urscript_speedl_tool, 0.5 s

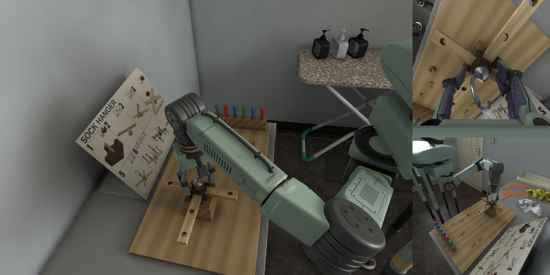R -73 590 433, 0 100 0, -93 0 -36, 60. Base. Camera 757, -6 70 72, 100 9 0

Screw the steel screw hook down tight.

speedl(in_tool([-0.001, 0.000, 0.000, 0.00, 0.00, -2.09]), a=5)
rq_move(127)
set_base([0.000, 0.000, 0.000])
